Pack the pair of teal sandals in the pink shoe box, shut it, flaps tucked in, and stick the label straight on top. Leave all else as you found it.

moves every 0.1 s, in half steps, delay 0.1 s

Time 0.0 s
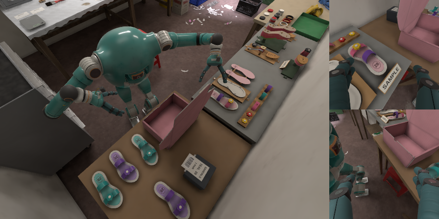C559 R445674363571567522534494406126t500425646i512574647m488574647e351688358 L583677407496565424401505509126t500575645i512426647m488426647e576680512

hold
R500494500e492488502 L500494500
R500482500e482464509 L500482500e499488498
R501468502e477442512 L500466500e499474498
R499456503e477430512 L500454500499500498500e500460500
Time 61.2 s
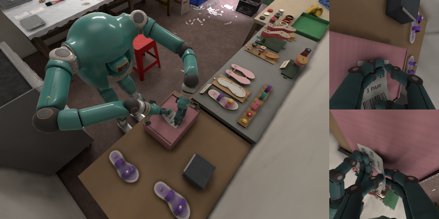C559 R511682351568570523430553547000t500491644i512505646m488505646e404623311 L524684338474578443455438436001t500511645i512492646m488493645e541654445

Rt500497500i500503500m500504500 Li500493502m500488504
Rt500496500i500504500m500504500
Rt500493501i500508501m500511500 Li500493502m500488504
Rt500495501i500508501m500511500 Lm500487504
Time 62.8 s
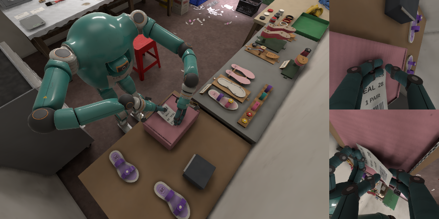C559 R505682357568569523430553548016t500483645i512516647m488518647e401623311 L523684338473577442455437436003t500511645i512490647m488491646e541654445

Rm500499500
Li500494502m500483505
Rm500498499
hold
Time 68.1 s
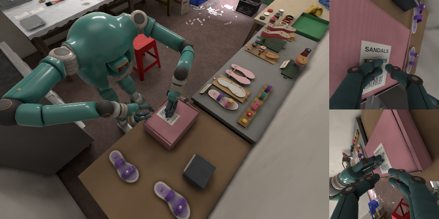C559 R487670342571565527442576471021t500481645i512518647m488518646e373611314 L512684350474577442455437436003t500511645i512491647m488491646e543657455

R454462418487486493500t500497500i500503500m500504500 L495508498i500499500m500493503
R457464423488486495500t500497500i500503500 L493498499
R468472440492488497500m500502500 L487486506
R480482461495492498500 L482478513m500494502
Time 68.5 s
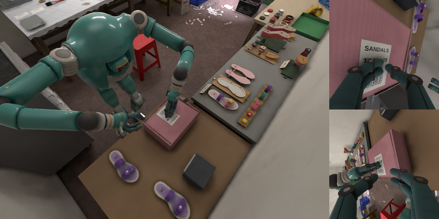C559 R477662324571564530449575459028t500477645i512522647m488522646e362611317 L511684350473578443455438436004t500511645i512490647m488489647e543656455

R491492482i500501500 L477486521m500499500
R497498495 L472502525m500503498
L479518520m500504498
L487526511
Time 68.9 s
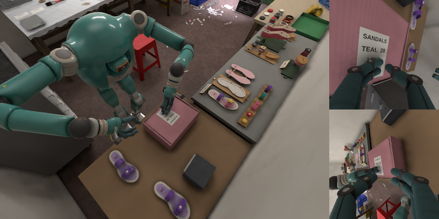C559 R475660321570564530450575456029t500476645i512523647m488523646e361611317 L506682355473577442455437436005t500511645i512490647m488487647e544657458

L494524505
L496518502502500499500
Lm500498501
L497512499m500496502
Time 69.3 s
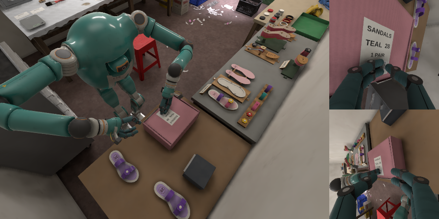C559 R475660321570564530450575456029t500476645i512523647m488523646e361611317 L505685356474578443455438436001t500511645i512492646m488494645e544658458

L497500499i500497501m500495502
L498484501t500501500i500496501m500493502
L503464505498498501500m500493502
L513450516496498502500t500503500i500496500m500495501
